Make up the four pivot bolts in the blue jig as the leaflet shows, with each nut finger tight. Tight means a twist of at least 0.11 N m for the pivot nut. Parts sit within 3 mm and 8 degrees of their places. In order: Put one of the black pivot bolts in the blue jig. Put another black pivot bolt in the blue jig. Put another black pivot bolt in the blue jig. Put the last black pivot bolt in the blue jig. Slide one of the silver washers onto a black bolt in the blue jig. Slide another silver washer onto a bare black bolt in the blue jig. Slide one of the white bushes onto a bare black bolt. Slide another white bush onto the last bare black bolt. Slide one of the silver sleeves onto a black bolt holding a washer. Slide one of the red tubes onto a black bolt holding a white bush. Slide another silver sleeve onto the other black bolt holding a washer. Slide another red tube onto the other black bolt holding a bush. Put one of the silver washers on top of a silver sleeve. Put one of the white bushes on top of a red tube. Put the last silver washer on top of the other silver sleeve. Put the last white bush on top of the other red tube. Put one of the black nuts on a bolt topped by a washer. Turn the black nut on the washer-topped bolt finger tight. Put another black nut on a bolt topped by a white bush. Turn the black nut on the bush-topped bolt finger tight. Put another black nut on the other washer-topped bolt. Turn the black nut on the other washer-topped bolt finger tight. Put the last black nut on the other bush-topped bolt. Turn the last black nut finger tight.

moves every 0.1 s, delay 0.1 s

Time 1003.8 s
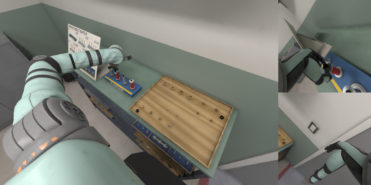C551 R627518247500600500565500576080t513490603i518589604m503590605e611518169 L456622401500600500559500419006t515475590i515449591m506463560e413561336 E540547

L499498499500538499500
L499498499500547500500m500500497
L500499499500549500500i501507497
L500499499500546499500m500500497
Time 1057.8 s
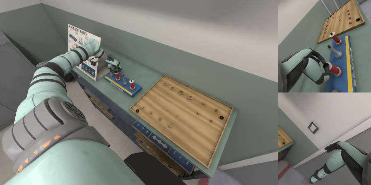C551 R627519247500600500565500576080t513490603i518589604m503590605e611518169 L457624401500600500400500502005t517474590i516449592m506463553e415567336 E540547

hold
L500499499500501500500
hold
hold
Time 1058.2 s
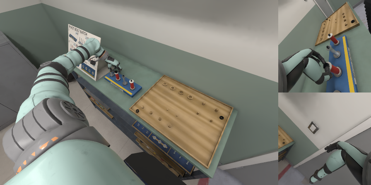C551 R627519247500600500565500576080t513490603i518589604m503590605e611518169 L457624401500600500400500507006t517474590i516449592m506463553e416568337 E540547

Lt498486493i502515491m500499499
Lt498489495i502512493
Lt497491496i501510494
Lt497493497i500509495
Lt497494497i499508496
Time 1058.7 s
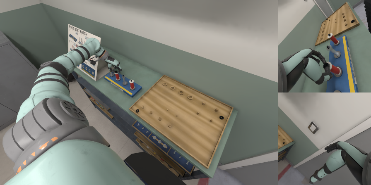C551 R627519247500600500565500576080t513490603i518589604m503590605e611518169 L457624401500600500400500507006t516474590i516449592m506462552e416568337 E540547

Lt499495498i501507497
Lt499496499i501505498
Lt500498499i500502499
Lt500501500i500499500
Li500498500
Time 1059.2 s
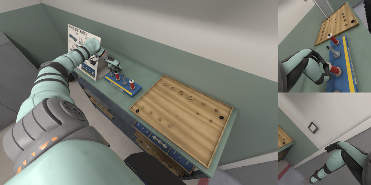C551 R627519247500600500565500576080t513490603i518589604m503590605e611518169 L457624401499600500400499507007t515475590i515449591m506462552e416568337 E540547

Lt500502500i500498500
Lt499503501i499498500
Lt499504501i499497500
Lt499502500i499497500m500501502
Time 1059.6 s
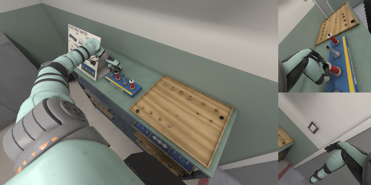C551 R627519247500600500565500576080t513490603i518589604m503590605e611518169 L457624401500600500400500507011t515477591i515446592m506462552e416568337 E540547

Lm500501505
Lm500500506
Li500499500m500500505
Lm500500505
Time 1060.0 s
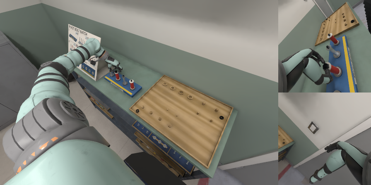C551 R627519247500600500565500576080t513490603i518589604m503590605e611518169 L457624401500600500400500507013t514479591i514444592m506463557e416568337 E540547

hold
Lm499501503
hold
L500497498
L500492498
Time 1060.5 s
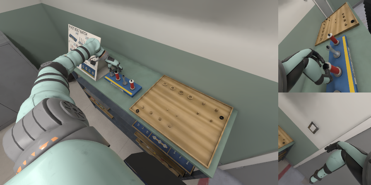C551 R627519247500600500565500576080t513490603i518589604m503590605e611518169 L457624401500600500400500507013t514479591i514443592m505464562e416568337 E540547

L501487497500501500500
L506483487500505500500
L512483476500509500500
L516488467500511500500
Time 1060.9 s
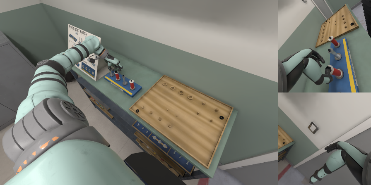C551 R627519247500600500565500576080t513490603i518589604m503590605e611518169 L459618398499600500401499512013t514479591i514443592m505464562e412563335 E540547

L520493460500513499500
L521498457499513499500
L522501457499513500500
L522503458499514500500
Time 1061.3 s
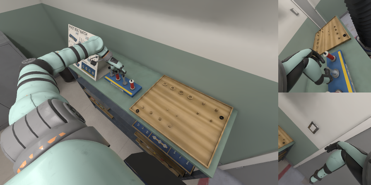C551 R627519247500600500565500576080t513490603i518589604m503590605e611518169 L468617381499600501405499530013t514479591i514443592m505464562e406560331 E540547

L521505458499514499500e497500497
L521507458499513499500e498501498
L521508458499513500500
L521509458499514500500
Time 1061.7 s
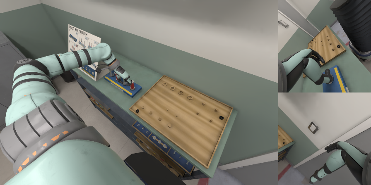C551 R627519247500600500565500576080t513490603i518589604m503590605e611518169 L477620363499600501413499549013t514479591i514443592m505464562e405560330 E540547

L521511459499513499500
L520514460499513499500
L519516462499513499500
L516517468500512499500
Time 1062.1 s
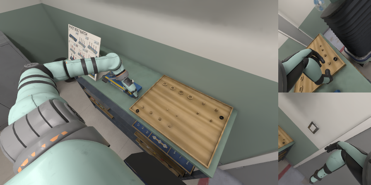C551 R627519247500600500565500576080t513490603i518589604m503590605e611518169 L486626345500600500425499566013t514479591i514443592m505464562e408568331 E540547

L512518476500510500500
L507515486499506500500
L502510495500503499500
L500504498
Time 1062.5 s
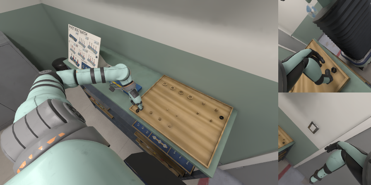C551 R627519247500600500565500576080t513490603i518589604m503590605e611518169 L491633336500600500434500575013t514479591i514443592m505464562e411575331 E540547

L499500499500500500500
L499499499
hold
hold
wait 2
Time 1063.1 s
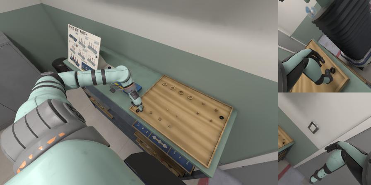C551 R627519247500600500565500576080t513490603i518589604m503590605e611518169 L491634336500600500434500575013t514479591i514443592m505464562e411575331 E540547

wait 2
L500502500
L501507501500501500500
L501512500
L501515499
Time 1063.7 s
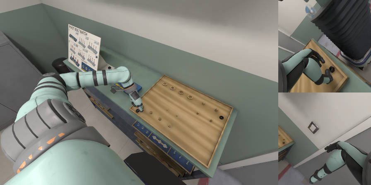C551 R627519247500600500565500576080t513490603i518589604m503590605e611518169 L491638337500600500435500576013t514479591i514443592m505464562e412578331 E540547

L500514499
L500511499
L499506500
L499503499
